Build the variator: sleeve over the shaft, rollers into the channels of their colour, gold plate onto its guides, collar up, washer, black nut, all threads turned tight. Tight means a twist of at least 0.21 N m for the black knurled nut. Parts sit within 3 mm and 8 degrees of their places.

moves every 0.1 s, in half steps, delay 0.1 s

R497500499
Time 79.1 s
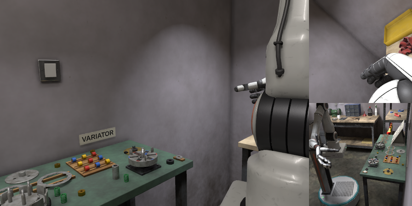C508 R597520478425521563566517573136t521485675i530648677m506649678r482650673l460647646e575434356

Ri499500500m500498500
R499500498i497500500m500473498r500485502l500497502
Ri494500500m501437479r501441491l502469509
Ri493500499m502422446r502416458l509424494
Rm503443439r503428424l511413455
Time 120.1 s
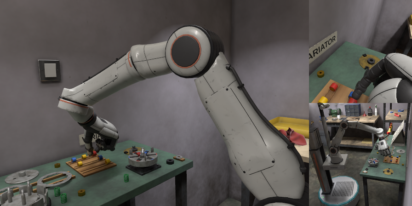C508 R445571466469592524563501578000t530553678i532584677m509562605r486556594l470554588e535485366

R588438497490456485500
R586446498491456482500
R588452497493454481500
R591458495494452480500
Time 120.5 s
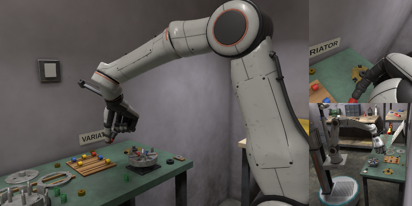C508 R465559464475597507533501594000t530553678i532585677m509562605r486556594l470554588e552479358

R593464494494452480500
R595478492497454481500
R596494491500454481500
R586526491501458483500
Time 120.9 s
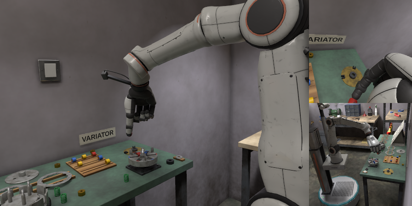C508 R486553462489599498497501600000t530553678i532585677m509562605r486556594l470554588e563478348

R571554493502464485500
R542566495501476487500
R517558497502484492500
R503534498
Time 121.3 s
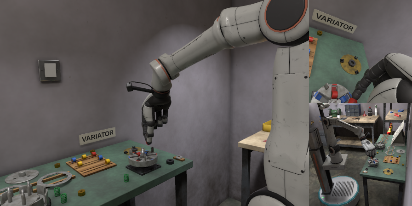C508 R499563461498600498475502597000t530553678i532585677m509562605r486556594l470554588e565477345

hold
R500498500
hold
hold
hold
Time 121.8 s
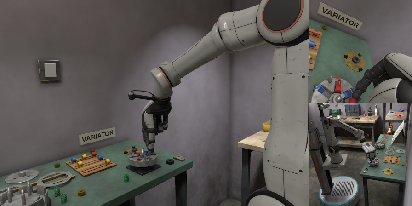C508 R499567461500600498472502596000t530553678i532585677m509562605r486556594l470554588e565477346

R502506499497506499500
R503514501494512499500
R503518501496508498500
R500516500
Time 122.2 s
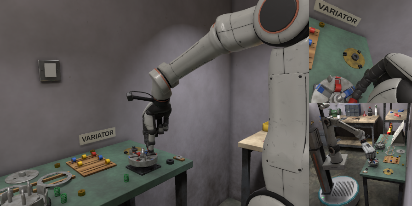C508 R499569461501600496477504597000t530553678i532585677m509562605r486556594l470554588e564477348

R499512498
R501508497
hold
hold
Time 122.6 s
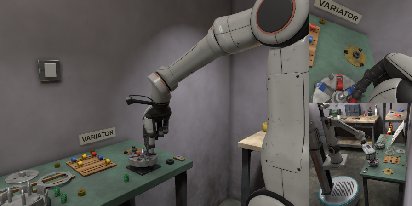C508 R499572461501600496477504597000t530553678i532585677m509562605r486556594l470554588e563478349

hold
Rt505498499i500502500
Rt506498499
Rt506498499i499502500
